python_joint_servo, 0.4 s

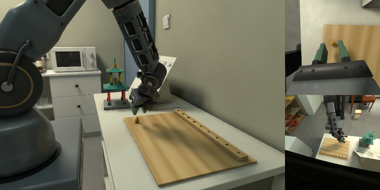R joints -22 31 120 64 41 45, 397 254 76, -11 59 -80, 98 20 1, 34. Torso joints 451. Base. Camera 211 -394 320, 29 92 -27, 96 -30 0
arm.servo_j([-0.379, 0.542, 2.100, 1.125, 0.713, 0.785])
arm.gripper.move(0.034)
torso.move(0.451)
base.move(0.000, 0.000, 0.000)

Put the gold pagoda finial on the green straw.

arm.servo_j([-0.429, 0.616, 2.080, 1.218, 0.671, 0.722])
